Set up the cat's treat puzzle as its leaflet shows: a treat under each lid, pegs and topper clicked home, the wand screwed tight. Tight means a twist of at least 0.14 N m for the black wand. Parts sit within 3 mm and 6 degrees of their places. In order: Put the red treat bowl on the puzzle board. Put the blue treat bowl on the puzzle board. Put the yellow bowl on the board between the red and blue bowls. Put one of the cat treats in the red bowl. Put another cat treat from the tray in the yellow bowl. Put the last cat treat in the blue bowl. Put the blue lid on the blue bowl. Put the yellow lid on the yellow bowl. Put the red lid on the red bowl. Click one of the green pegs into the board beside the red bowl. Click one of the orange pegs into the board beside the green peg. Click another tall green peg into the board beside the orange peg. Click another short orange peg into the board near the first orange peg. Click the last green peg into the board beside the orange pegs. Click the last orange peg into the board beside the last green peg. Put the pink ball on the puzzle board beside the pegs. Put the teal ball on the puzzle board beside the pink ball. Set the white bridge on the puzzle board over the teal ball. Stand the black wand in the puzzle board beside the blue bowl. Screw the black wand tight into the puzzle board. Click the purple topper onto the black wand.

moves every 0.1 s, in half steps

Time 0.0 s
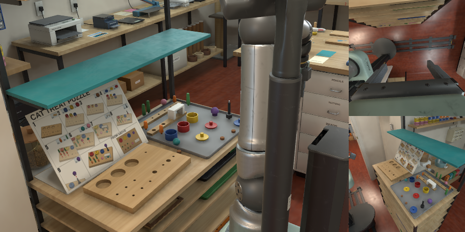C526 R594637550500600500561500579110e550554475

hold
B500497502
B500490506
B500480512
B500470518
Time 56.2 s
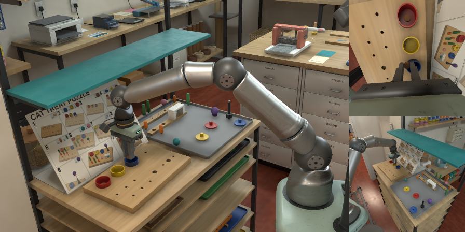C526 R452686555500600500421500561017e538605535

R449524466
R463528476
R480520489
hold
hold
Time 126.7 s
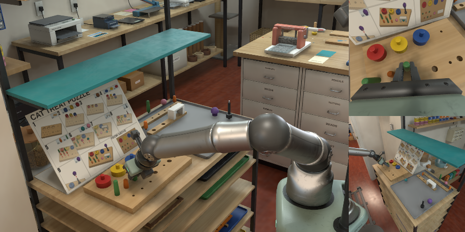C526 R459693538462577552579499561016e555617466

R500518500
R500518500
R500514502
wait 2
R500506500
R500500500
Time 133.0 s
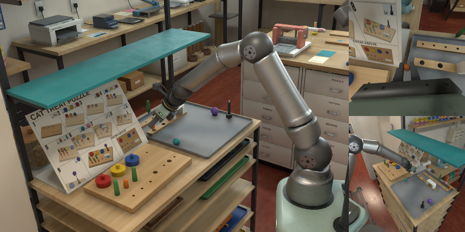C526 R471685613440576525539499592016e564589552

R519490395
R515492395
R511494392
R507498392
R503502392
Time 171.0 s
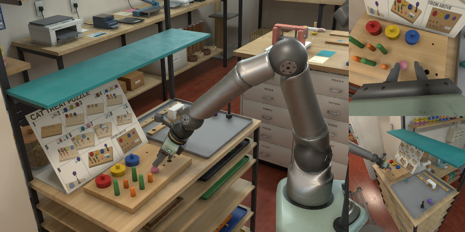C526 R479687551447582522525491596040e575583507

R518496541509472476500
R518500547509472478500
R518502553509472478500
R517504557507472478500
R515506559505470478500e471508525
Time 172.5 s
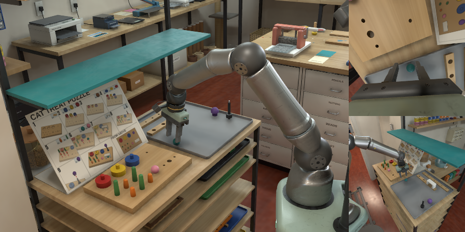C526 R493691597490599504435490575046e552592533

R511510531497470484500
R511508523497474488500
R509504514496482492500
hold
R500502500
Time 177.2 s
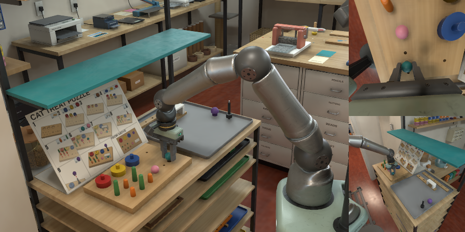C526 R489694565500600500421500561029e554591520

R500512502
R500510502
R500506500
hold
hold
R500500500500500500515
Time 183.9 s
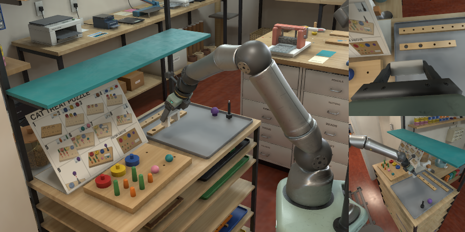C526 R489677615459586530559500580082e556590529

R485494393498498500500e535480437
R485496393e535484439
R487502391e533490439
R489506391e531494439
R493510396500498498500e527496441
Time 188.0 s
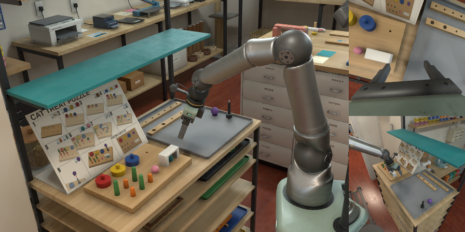C526 R506675587470593521524487596093e581580518

R562496589501468482500e486500545
R562498589501468482500e474506541
R564500589501468482500e466510541
R564500589499468484460e462514544
R564500589499468484460e458518550
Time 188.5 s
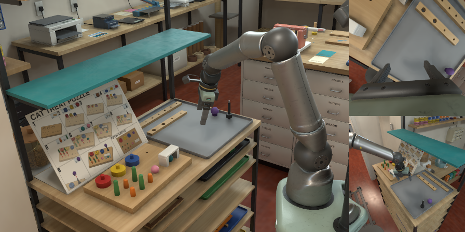C526 R523675611481597513491485599081e574581530

R564502589499466484462e457522556
R564504589497466484500e459524562
R564506589497466486500e465528569
R564506587497466486500e471530573
R564506585497466486500e477534577
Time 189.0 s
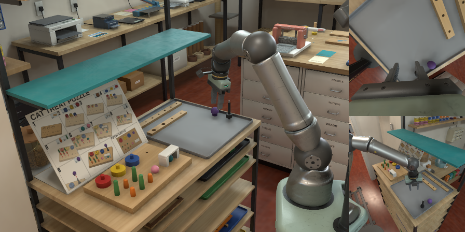C526 R541676636492600505458492590043e563589549

R562508583495466488500e483536577
R557508573494472490500
R545506560496482494500
R530504539
R513502519500498498500
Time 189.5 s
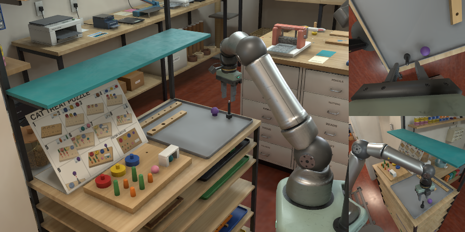C526 R554677653499600500439500580043e561597566

R502500504
hold
hold
R502522498
R502544498502500500500
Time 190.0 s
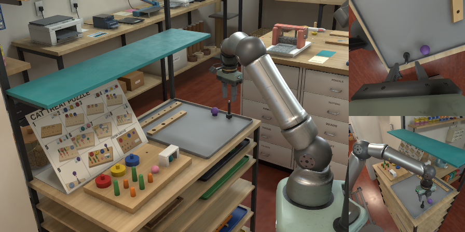C526 R555679654500600500439500579043e561597567

R502552500
R500550500
R500550500e485516511
R500550500e483518511
R500540500
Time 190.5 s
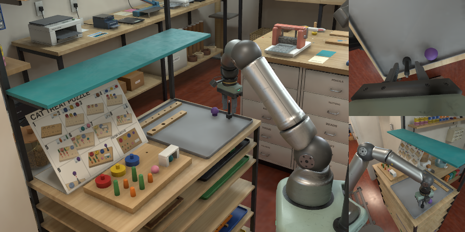C526 R555694654500600501439500579043e557601570

R500528500
R500518500
R500512500
hold
hold
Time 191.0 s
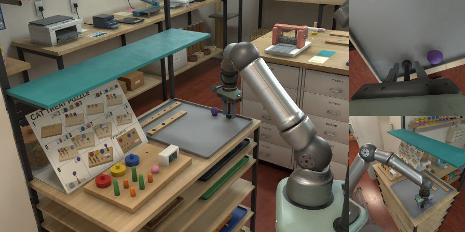C526 R555698654500600501439500579043e556603571

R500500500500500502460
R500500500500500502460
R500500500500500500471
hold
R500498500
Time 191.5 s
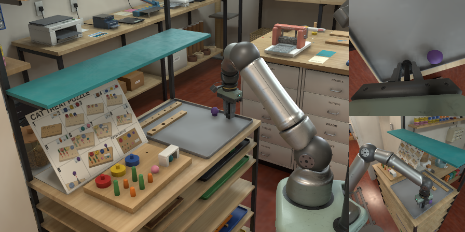C526 R555698654500600501439499579026e557602571

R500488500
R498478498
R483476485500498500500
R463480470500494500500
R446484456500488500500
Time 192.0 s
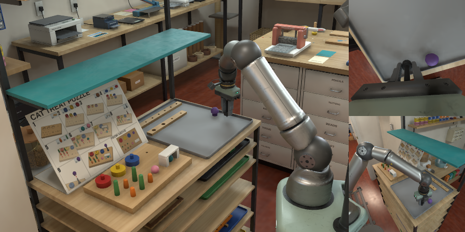C526 R551694650500600501437499578027e557600567

R434484445500482500500e488484453
R425486437498478498500e486486449
R419488432498478498500e488486449
R417490432500478500500e490486452
R417492430500478502500e492488456
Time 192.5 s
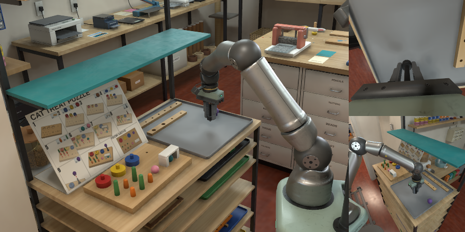C526 R530690633500600501423500564026e554595553

R417494430500480500500
R415494430500480500500
R415494430498478500500
R417496432498478500500
R415498432500478500500e481508467
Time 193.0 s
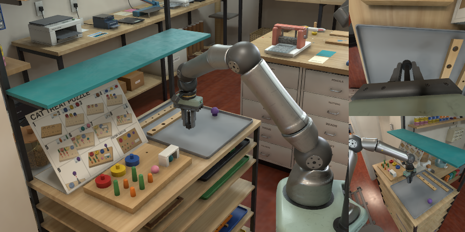C526 R507689614500600500412500547026e551594543

R415498430500478502500e480510465
R415498430500478502500
R419502432500480500500
R419504432500480500500
R421504436500478500500
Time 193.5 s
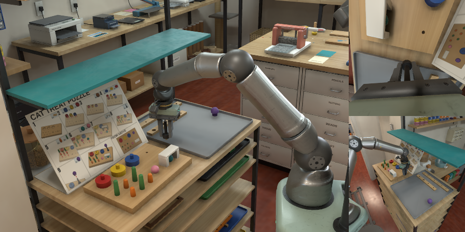C526 R484689595500600500404500528026e545598536

R428508443500478500500
R438510447500480500500
R450510458500486502500e477520483
R461510468500486502500
R479506483500464500500
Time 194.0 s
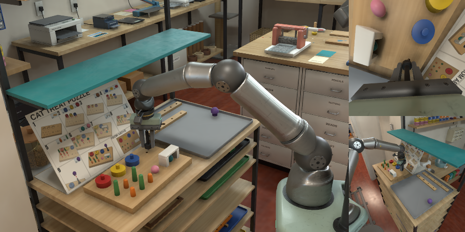C526 R468691582500600501401500511026e538604532

R494502496500438500500
R500500502498428500500
R500500500500426500500
R500498500500424500500e509492512
R502498500500430500500
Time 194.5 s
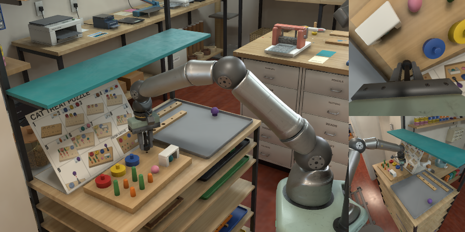C526 R468691581500600500415500447026e540602536

R500500500500458500500
hold
R500500500500498500500
hold
R500500500
hold
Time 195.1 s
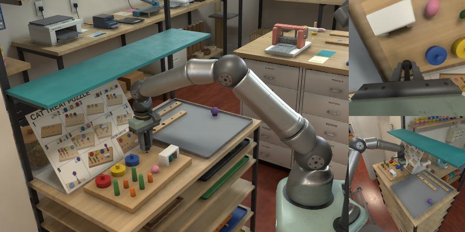C526 R468691581500600500427500432026e541602538

R500504502502500504500
R500508502506500506500
R500510502
R498510500
R500510500
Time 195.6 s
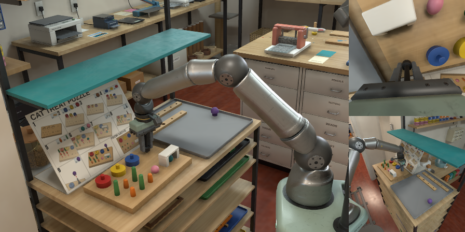C526 R467693582497600503427500432026e541601537

R500510500
hold
hold
R500502500500500500515
R500502500500500500510
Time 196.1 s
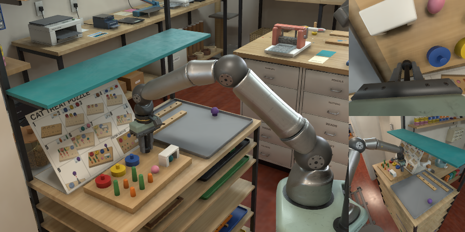C526 R467694582497600503427500432040e541602537

R500502500
hold
hold
R500502498498500498500
R500504498494498494500
R500504498496496496500
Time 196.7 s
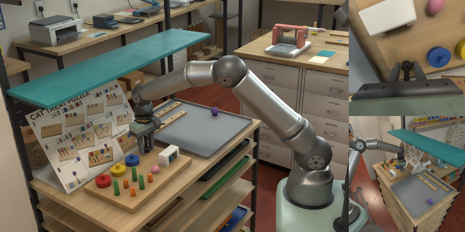C526 R467695581499600501427500432036e540603538

R500502500498494498500
hold
R500500502500498500500
hold
hold
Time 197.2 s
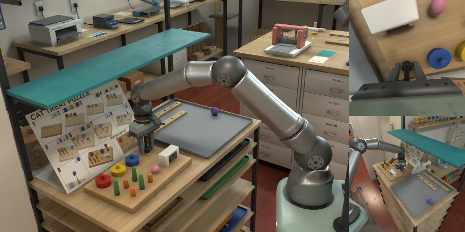C526 R467695581500600500429500429036e540603538

Re506498510
R500500502500500500464
hold
hold
hold
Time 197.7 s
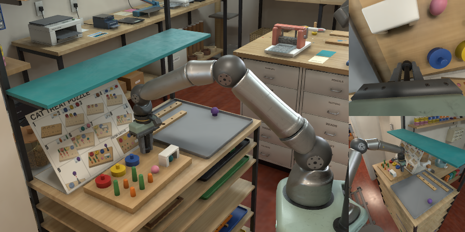C526 R467695582500600500429500429026e540603540

R500502500500508500500
R500502500500544500500
R500502500500582500500
R500502500500600500500
R500502500500604500500
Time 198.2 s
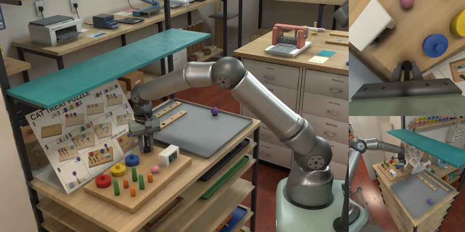C526 R467695582500600500403500474026e539604537

R500500500500604500500e487510473
R500500500500602500500
R500500500500602500500
R500500500500604500500e485512473
R500500500500604500500
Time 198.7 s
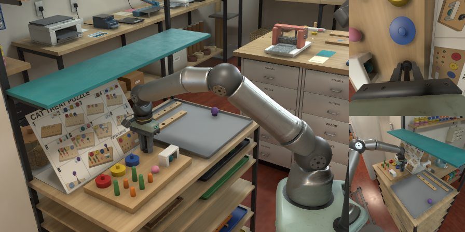C526 R468695582500600500425500567026e536607530

R500500500500602502500
R500500502500602502500e485518473
R500500502500604500500
R500500502500604500500
R500500502500602500500
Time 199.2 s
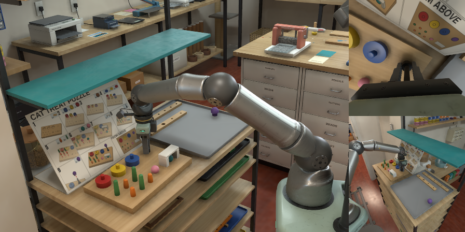C526 R468695582500600500515500599026e532611523

R500500502500602500500e483522475
R500500502500602500500
R500500502500604500500
R500500502500604500500e485524479
R500500502500602500500
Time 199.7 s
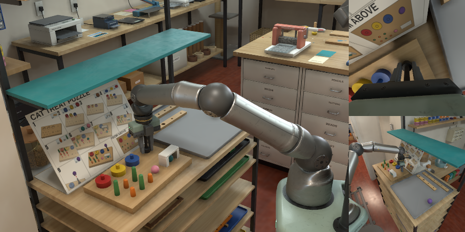C526 R468695582500600500586500551026e528617517

R500500502500602500500
R500500502500604500500e487526481
R500500502500604500500
R500500502500602500500
R500500502500602500500e489526483
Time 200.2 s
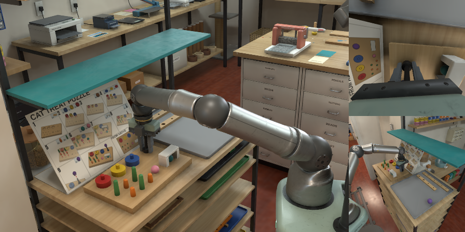C526 R467695582500600500585500448026e524623513

R500500502500604500500
R500500502500604500500e489528485
R500500502500602500500
R500500502500602500500
R500500502500604500500e490526490
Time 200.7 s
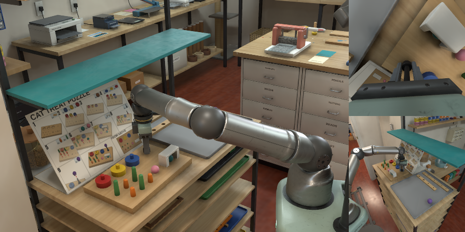C526 R467695582500600500504500400026e521630509

R500500500500604500500
R500500500500602500500
R500500502500596500500e492524492
R500498502500560500500
hold
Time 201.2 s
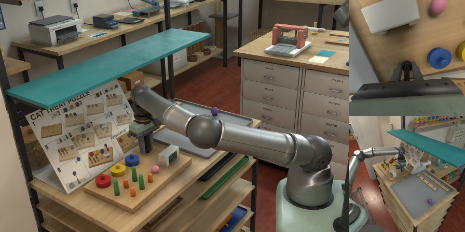C526 R467695582500600500428500431026e519636507

hold
hold
R500498500500500500515
R500498500500500500510
hold
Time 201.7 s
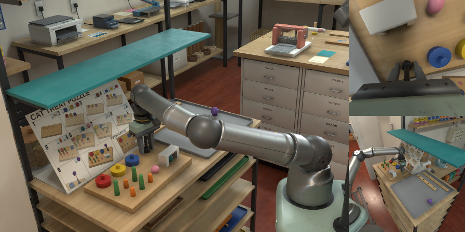C526 R467695582500600500427500432036e519636507

hold
R500502500500476500500
R500502500500434500500
R500500502500406500500e508482504
R502500500500398500500
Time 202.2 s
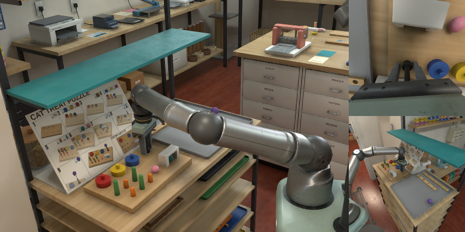C526 R467695582500600500461500408036e520633508

R500500500500398500500
R500498500500398500500e510478506
R500500500502396500500
R500500498500396500500
R500500500500398500500e511476513
